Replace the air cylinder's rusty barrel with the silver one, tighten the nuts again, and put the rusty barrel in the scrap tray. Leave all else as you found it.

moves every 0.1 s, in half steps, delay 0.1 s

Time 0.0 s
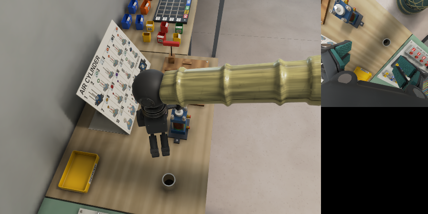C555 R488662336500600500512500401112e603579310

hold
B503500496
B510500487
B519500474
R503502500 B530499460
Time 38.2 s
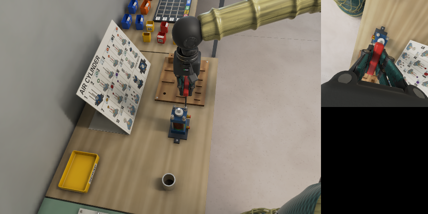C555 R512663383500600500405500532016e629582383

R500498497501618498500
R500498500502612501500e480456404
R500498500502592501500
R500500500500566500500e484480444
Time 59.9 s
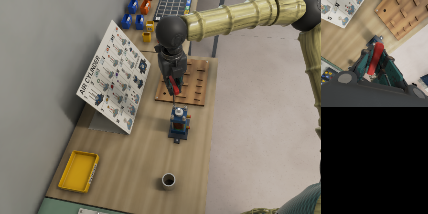C555 R500663385500600499599500512016e613624424

R498498499500606500500e511466481
R500498500502608501500
R501500498501608498500e512464476
R501498498501610498500
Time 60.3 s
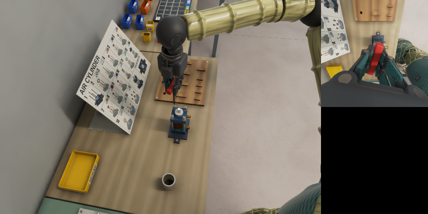C555 R501663385500600500578500437016e616616420

R498498499500610500500e511462472
R500498500500612500500
R500500500500614500500e510458467
R498498499501612498500
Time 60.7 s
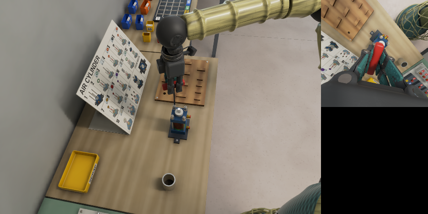C555 R500663385500600499505499400016e618607413

R500498497501612498500e507456458
R501498498502614501500
R500500500502616501500e507452448
R500498500500618500500
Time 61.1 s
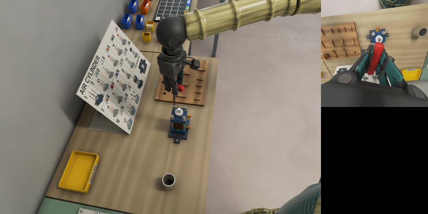C555 R501664385499600500428500430016e620597403

R498498499501618498500e499448436
R501496498501618498500
R500498500500618500500e496448425
R500498500500618500500e494450421
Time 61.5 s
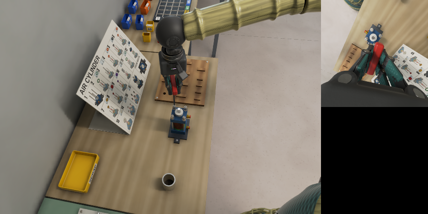C555 R501663385500600500401500511016e619585388

R500500500500618500500e488450416
R500498497501618498500e484452408
R500498497501618498500
R500498500501602498500e479466411
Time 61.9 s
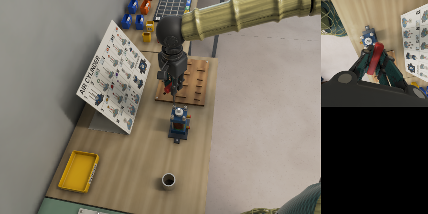C555 R501663385500600500445500584016e615575368

R500498500502580501500
R502502501502554501500
R500504500500530500500e491494477
R498506499501512498500
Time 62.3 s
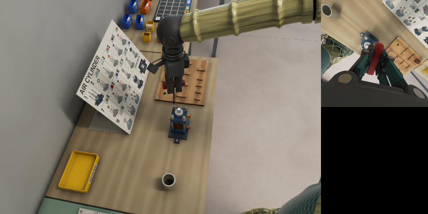C555 R501664385500600500486500599016e612572357

R500510500
R501510498500500500500
R500508497
R500506500
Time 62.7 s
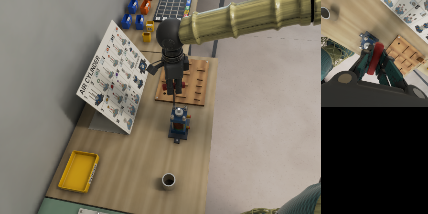C555 R501666385500600500488500599016e612572357

R500508500
hold
hold
R500502500500468500500e510508532
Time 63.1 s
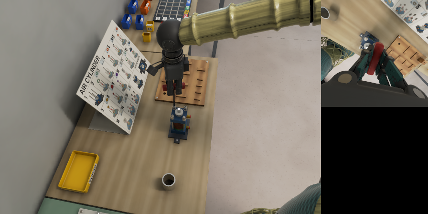C555 R501666385500600500488500599016e611572357

R498502499500434500500
R500502500499406502500e525530587
R500502500499390502500e528542606
R500502500497382500500
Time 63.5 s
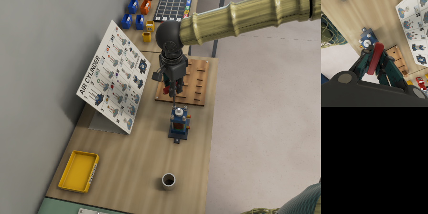C555 R500666385500600502431499573016e616577372

R500502500497380500500e519554603
R498502499497380500500
R500502500497380500500e511560591
R500502500497380500500
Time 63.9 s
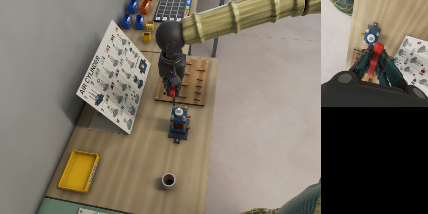C555 R500666385500600502400500493016e618588391

R500502500497380500500e503560579
R500502497497378500500
R500502497497380500500e495558564
R500502497497382500500
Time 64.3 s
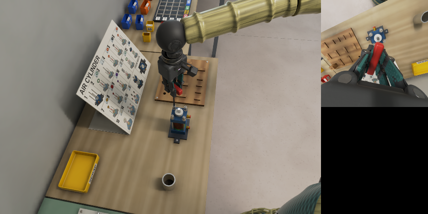C555 R500666385499600501442501418016e619599405

R501502498498384499500e493556552
R501502498498386499500
R501502498498386499500e491550542
R501502498498386499500
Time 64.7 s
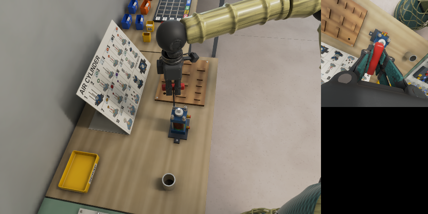C555 R500666385499600501523501403016e617610415

R501502498498386499500e489546535
R501502498498388499500
R503502500498388499500e488544529
R503502500500390500500
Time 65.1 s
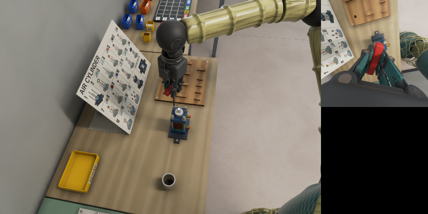C555 R500666385500600500587500451016e615619421

R501502498500392500500e488538524
R500502500500392500500
R500502500500390500500e486536520
R500502500500390500500
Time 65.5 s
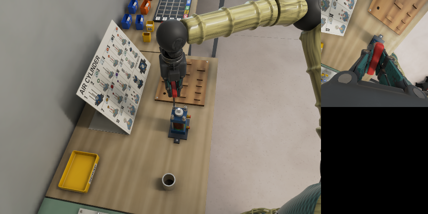C555 R500666385500600500596500529016e612626426

R500502500500392500500e486534517
R500502500500392500500
R500502500500392500500e487534515
R500502500500392500500
